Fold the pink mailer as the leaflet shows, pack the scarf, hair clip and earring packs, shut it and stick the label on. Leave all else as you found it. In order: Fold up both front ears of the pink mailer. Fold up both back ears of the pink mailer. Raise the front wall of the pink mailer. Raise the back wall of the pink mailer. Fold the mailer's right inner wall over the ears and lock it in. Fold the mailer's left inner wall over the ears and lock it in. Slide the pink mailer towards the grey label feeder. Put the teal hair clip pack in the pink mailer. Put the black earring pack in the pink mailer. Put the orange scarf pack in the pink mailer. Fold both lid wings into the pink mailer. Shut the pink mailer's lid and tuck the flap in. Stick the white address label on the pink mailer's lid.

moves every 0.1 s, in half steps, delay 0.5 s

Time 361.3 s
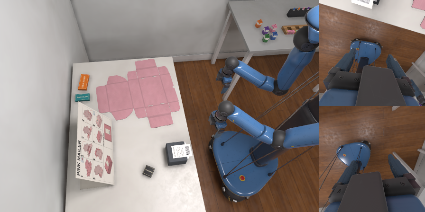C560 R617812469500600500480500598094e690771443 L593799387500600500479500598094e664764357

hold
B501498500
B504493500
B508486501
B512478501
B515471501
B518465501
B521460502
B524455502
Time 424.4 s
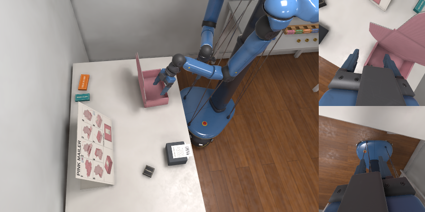C560 R582815485493600495445500584039e598772563 L520796439458586471443500582075e623770458

B499506513
B500502505
B504499503
B509498507
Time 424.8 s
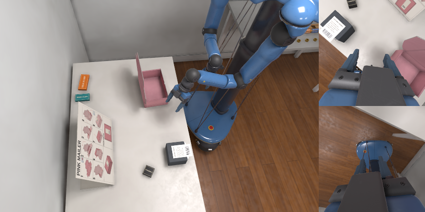C560 R593815469493600494434500575039e598772550 L538796415462586466432500573075e636770449

B515497513
B521496518
B526496521
B529495524
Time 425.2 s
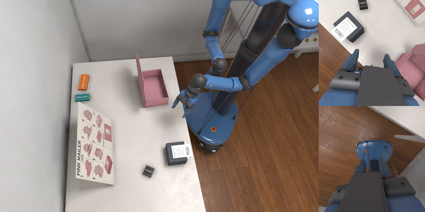C560 R596815466493600494431500572039e598772547 L543796410463586464429500571075e638770448

B532495527
B535494530
B537494532
B537493532
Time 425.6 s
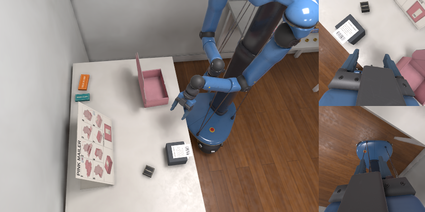C560 R591815461494600494428500569039e587772542 L541796403465586462426500568075e633770444

B537493532
B537494531
B535494530
B532495528
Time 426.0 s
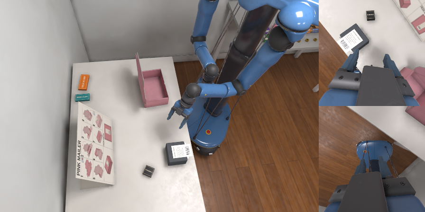C560 R582815450494600493422500563039e571772530 L536796388469586459421500561075e625770437

B529495525
B525496521
B520496517
B515497513
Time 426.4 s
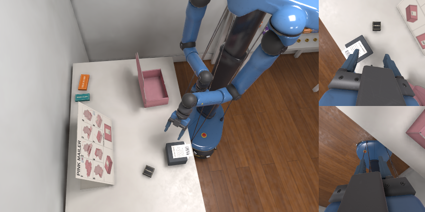C560 R572815437495600493416500555039e554772515 L533796370473586457415500553075e617770428

B509498508
B504499504
hold
hold
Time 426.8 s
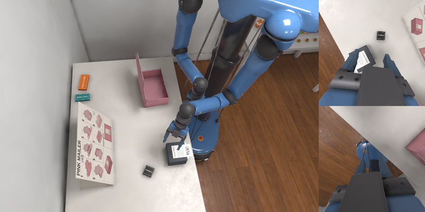C560 R566815426496600492412500548039e543772504 L532796357476586455411500546075e612770422

hold
hold
hold
hold
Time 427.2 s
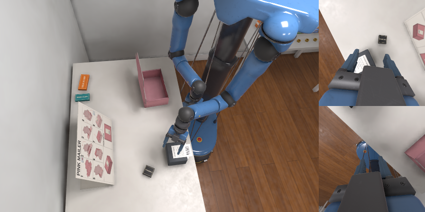C560 R565815423496600492411500546039e540772502 L532796353477586454410500544075e611770420

R500508500e500508500 L500508500e500508500
R502524501e500524500 L502524501e500524500
R502538501e500538500 L502538501e502538501
R500546500e499542502 L500546500e502542501
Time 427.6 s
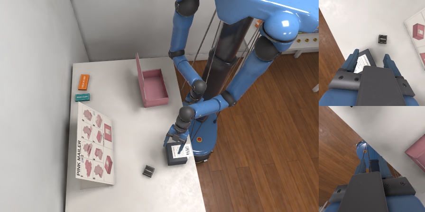C560 R565815424496600492411500546039e541772502 L533796354477586454410500544075e611770420

R498550499e499540502 L498550499e502542501
R498544499e499540502 L500544500e502540501
R500532500e501540498 L500532500e498540499
R502516501e501532498 L500516500e496532498
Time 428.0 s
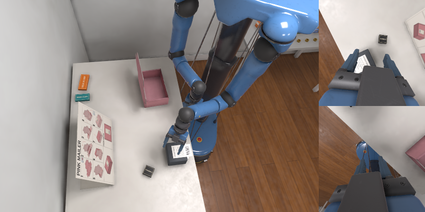C560 R565819424496600492411500546039e540777502 L533800353477586454410500544075e611775420

hold
hold
hold
hold
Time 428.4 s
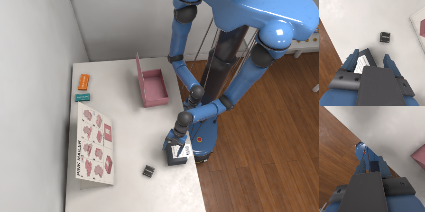C560 R565829423496600492411500546039e540786502 L533810353477586454410500544075e611784420

R493500505500502500510 L493504496
R455490522497518505500 L461516471
R416476540493534510500 L424528443500498500500
R398470549490540511500 L406530429500496500500
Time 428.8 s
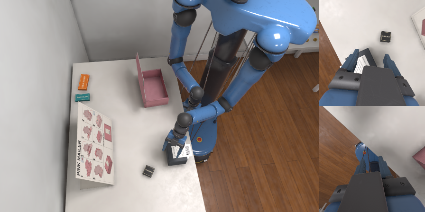C560 R565830424496600492411500546039e541788502 L532811353477586454410500544075e611786420

R396468550492538512500 L407534432
R396466550492538512500 L424556443500498500500
R399466552492538512500 L448572457
R401468553493540514500 L473548477499498502500
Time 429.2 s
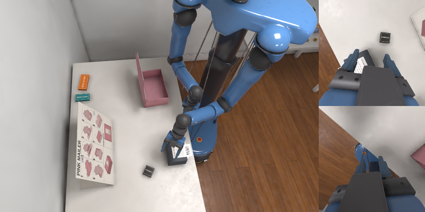C560 R558828427492599491416498555043e539787509 L527814349477586454410500544075e603783415

R402474551492544516500 L494516495
R410492544489552517500
R427508537489554517500
R457510523492534512500
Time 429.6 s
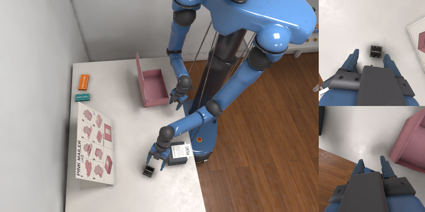C560 R535821438482598488436498577049e541784524 L508825335479586454409500542075e587774404

R486504506497512505500 L498500499
hold
hold
R500500500
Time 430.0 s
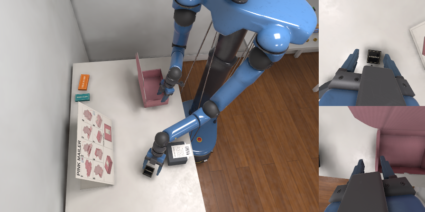C560 R515818448468594490468499595049e550781531 L506829333479586453409500541075e586773404

hold
hold
L499498502
R500500500
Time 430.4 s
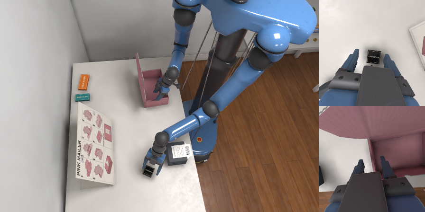C560 R511818450463593492478500598049e550781531 L506829333479586453409500541075e586773404

L500500500
hold
hold
R499526497 L492528507500498500500
R499550493500502500500 L484558514500494500500
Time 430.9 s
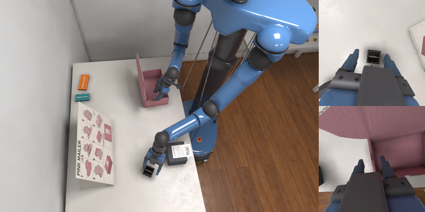C560 R511818450463593492478500597049e550781531 L506829333479586453409500541075e586773404

R498554495 L487566511
R499548497 L492558507500498500500
R500546500 L496546503
R502540501 L499530502
R502524501 L502512501
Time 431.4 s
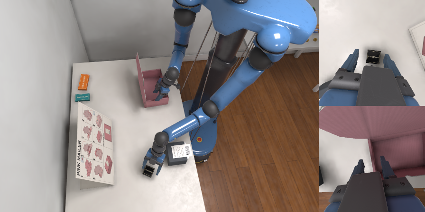C560 R511823450463593492478500598049e550781531 L505834334479586453408500540075e583772404

hold
hold
hold
R500500500500500500461 L500500500500500500475
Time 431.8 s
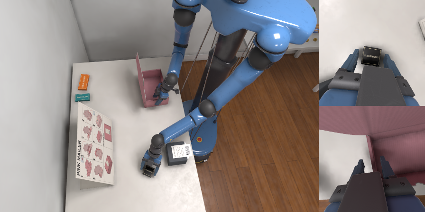C560 R511834449463593492479500598049e550781532 L503846336480586453408500538075e579769402

hold
L500500500
hold
hold
hold
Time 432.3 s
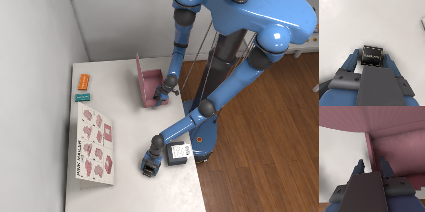C560 R511836449463593492479500598049e550781532 L503846336480586453408500538075e579769402

hold
L500500500500500500495
L500498500
hold
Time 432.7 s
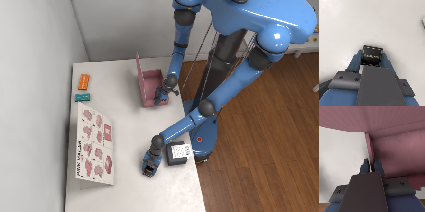C560 R511836449463593492479500598014e550781532 L503847336480586453408500538054e579769402

R501498498 L500494500
R501498494 L502488501
R503500486 L502472501
R507500479 L500452500
R508498466 L498438499
R511498452 L500432500
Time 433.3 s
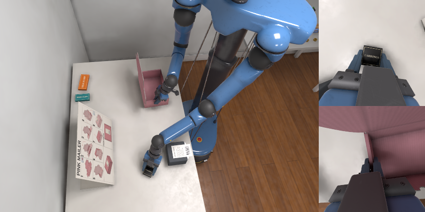C560 R511836449463593492479500598013e550781532 L503846336480586453408500538053e579769402

R512500441 L500428500
R514500433 L500430500
R516498430 L499440497
R516498430 L499456497
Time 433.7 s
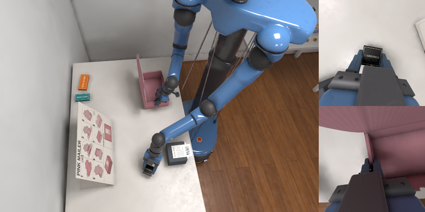C560 R512835444463593492479500598014e548783527 L503836336480586453408500539053e582771404

R515500431 L500472500
R515500431 L500488500
R515498436
R514498442
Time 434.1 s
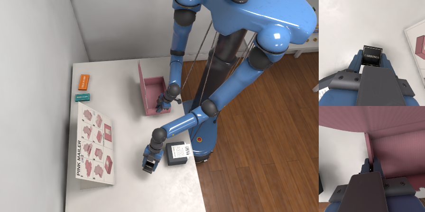C560 R515836430463593492479500598014e544786514 L503821336480586453408500539053e583772404

R511500452
R508500463
R506498476
R503498486
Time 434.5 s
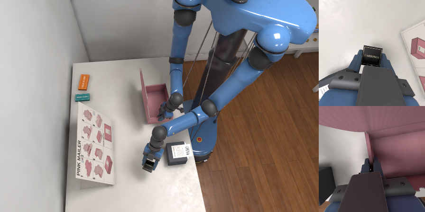C560 R519836415463593492479500598014e542788499 L503818336480586453408500539053e583772404

R501500494
R501500498
hold
hold
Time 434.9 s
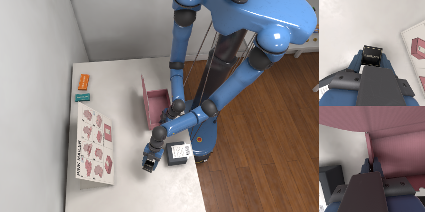C560 R521835406463593492479500598014e542788490 L503818336480586453408500538053e583772404

hold
hold
R501498503
hold
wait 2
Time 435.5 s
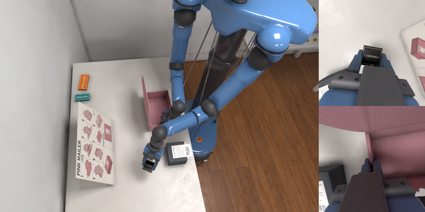C560 R521836405463593492479500598013e542788489 L503818336480586453408500538053e583772404

R500500500500500500540
R500500500500500500540
R500500500500500500540
R500498500500500500540
R500498500500500500540
R500500500500500500536
hold
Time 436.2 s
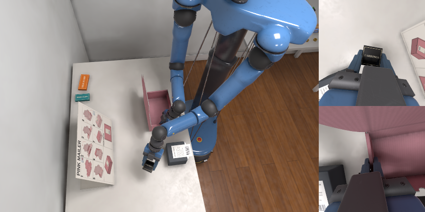C560 R521836405463593492479500598013e542788490 L503818336480586453408500538053e583772404

hold
hold
hold
R502494501
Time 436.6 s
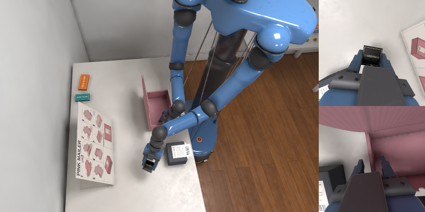C560 R521836405463593492479500598054e542788489 L503818336480586453408500538053e583772404

R502488501
R500474500
R500456500
R500440500
R500432500
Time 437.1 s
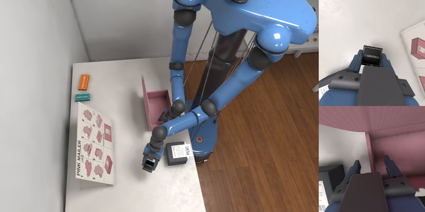C560 R521835405463593492479500598072e542788489 L503818336480586453408500538053e583772404

R501420507495494506500
R501402521486482518500
R497388519481476524500
R488380501481476524500
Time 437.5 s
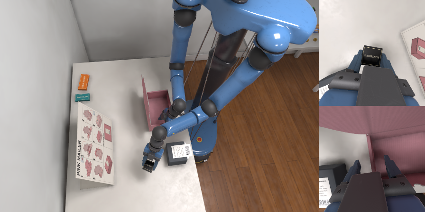C560 R521828405463593492479500598072e542788488 L503818336480586453408500538053e583772404

R478376482482478522500
R467376467485482521500
R457380462485484520500
R445384463486484518500
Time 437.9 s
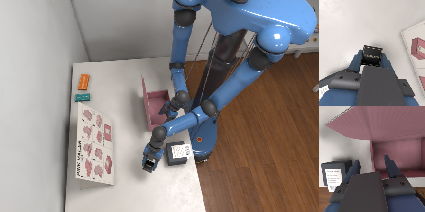C560 R521808408457588482470504595072e543788492 L503818335480586453408500538053e583772404

R431390469486486518500
R417398473487488516500
R404414482491490513500
R388430494492492512500
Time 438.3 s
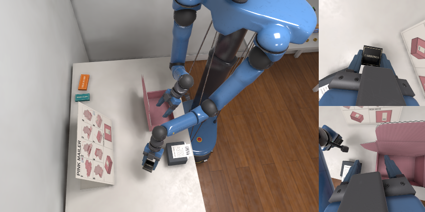C560 R515781403448577463454511588072e543787484 L503818336480586453408500538053e583772404

R378452509494496508500
R374474525497500505500
R374496539
R377516547500504500500
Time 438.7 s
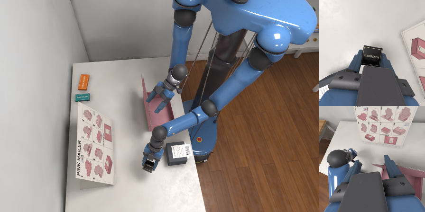C560 R499757397444567451443513581072e537784469 L503818336480586453408500538053e583772404

R382530554501508498500
R388542560504510497500
R394554562505510496500
R400562563505510496500
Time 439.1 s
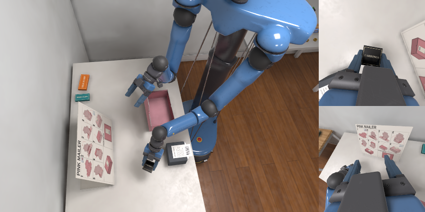C560 R472749400442562447440512579072e524781467 L503818335480586453408500539053e583772404

R404568565505510494500
R407572567505512494500
R412578567506514492500
R417584565507514490500
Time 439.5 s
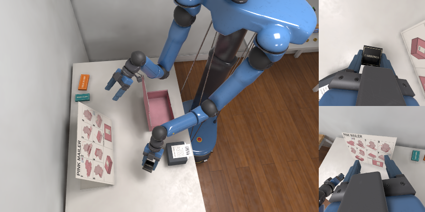C560 R445756412441564451445512583072e516781474 L503818336480586453408500539053e583772404

R421588565509514491500
R424592564509514491500
R429596560509514491500
R434602558509516491500
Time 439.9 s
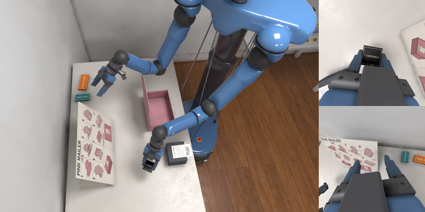C560 R423770427440568458452511587072e512781481 L503818336480586453408500539053e583772404

R440606555510518489500
R445610550511518488500
R452616541512520486500
R462622530512522486500
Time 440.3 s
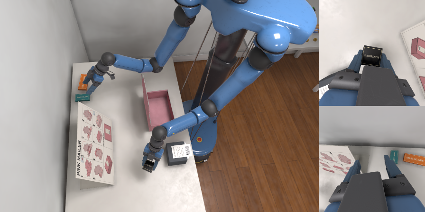C560 R405790441441575469462508592072e507780484 L503818336480586453408500539053e583772404

R477596518510516489500
R494546504507508495500
R504512497
R505500498500500500500
